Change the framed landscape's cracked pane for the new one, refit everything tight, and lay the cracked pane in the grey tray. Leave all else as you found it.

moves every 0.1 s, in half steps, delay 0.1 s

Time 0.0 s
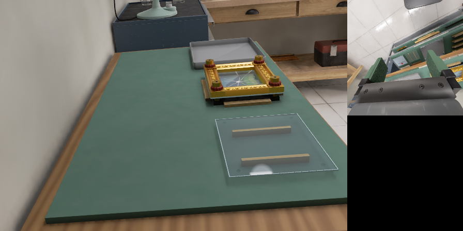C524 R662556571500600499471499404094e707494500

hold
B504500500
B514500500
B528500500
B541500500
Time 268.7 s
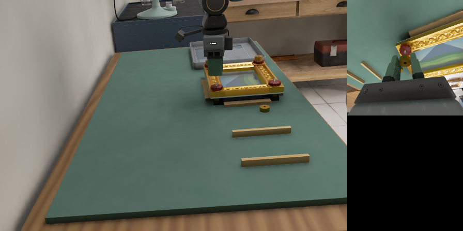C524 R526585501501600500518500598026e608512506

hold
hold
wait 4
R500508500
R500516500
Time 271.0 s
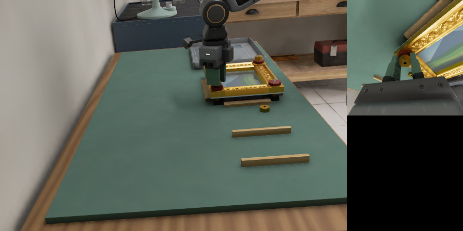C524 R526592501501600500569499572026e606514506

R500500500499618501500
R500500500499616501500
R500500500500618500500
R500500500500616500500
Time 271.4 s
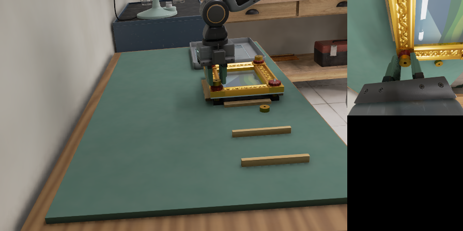C524 R526592501501600500600499492026e606514506

R500500500499618501500
R500500500499618501500
R499500501500620500500
R499500501500616500500
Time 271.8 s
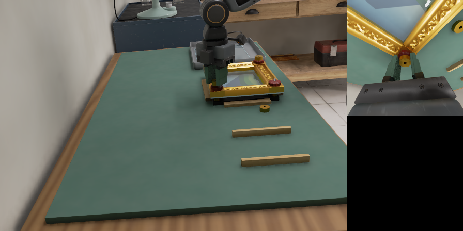C524 R526592501501600500555499417026e606514506

R499500501499618501500
R500500500500618500500
R500500500500618500500
R500500500499618501500
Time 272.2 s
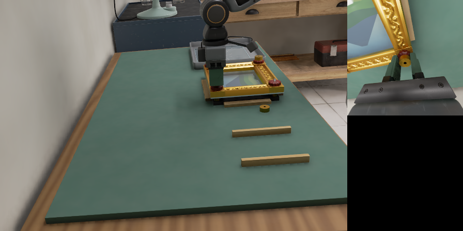C524 R526592501501600500470500405026e606514506

R500500500500618500500
R500500500499618499500
R499500501499620501500
R499498501500620500500
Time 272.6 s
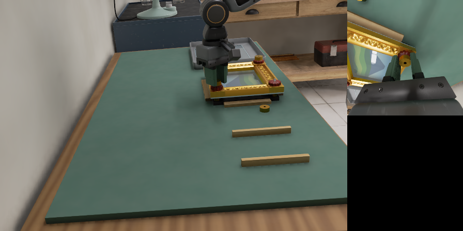C524 R526592501501600500407501464026e606514506

R500498500500618500500
R500498500499618501500
R500498500500618500500
R500498500500618500500
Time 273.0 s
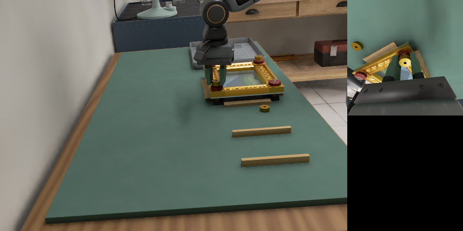C524 R526592501501600500415501552026e606514506

R500498500500616500500
R500498500500610500510
R500498500500570500505
R500498500500524500500
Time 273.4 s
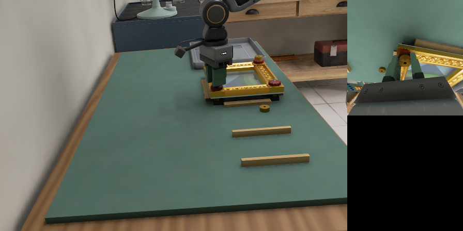C524 R526592501501600500471501596026e606514506

hold
hold
hold
hold
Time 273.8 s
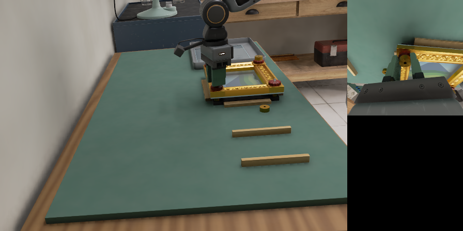C524 R526592501501600500473500596031e606514506

hold
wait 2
R501502501500450500500
R501500501500402500500
R500500500500386500500
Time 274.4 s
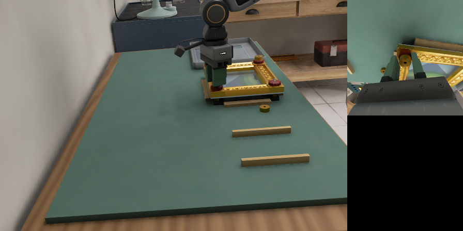C524 R526592501501600500449501586031e606514506

R500500500500382500500
R500500500500382500500
R500500500500382500500
R500500500500382500500
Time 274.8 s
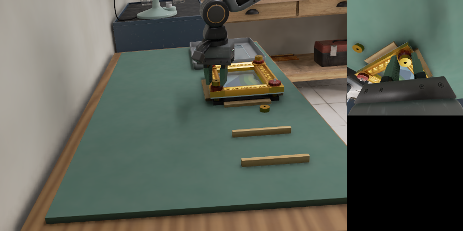C524 R526592501501600500400501503031e606514506

R500500500500382500500
R500500500500382500500
R500500500500382500500
R500500500500382500500
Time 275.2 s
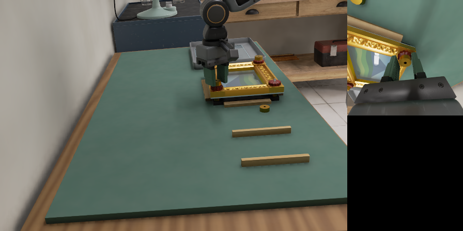C524 R526592501501600500427500432031e606514506

R500500500500382500500
R500500500500382500500
R500500500500382500500
R500498500500380500500
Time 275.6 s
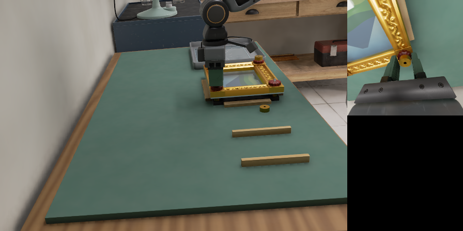C524 R526592501501600499519499402031e606514506

R500498500500382500500
R500500500501384501500
R500500500501384501500
R500500500500382500500
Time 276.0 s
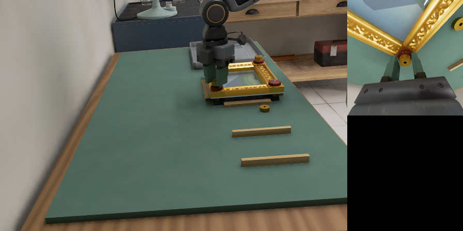C524 R526592501501600500583499444031e606514505

R500500500500382500500
R500500503500382500500
R500500500500382500500
R500500500500380500500
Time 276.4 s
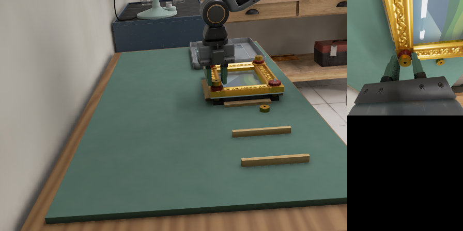C524 R526592501501600499591499541031e606514506

R500500500500382500500
R500500500500382500500
R500500500500390500469
R500500500500432500500
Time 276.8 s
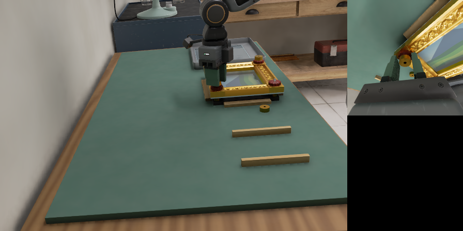C524 R526592501501600500536500593031e606514506

hold
hold
hold
hold
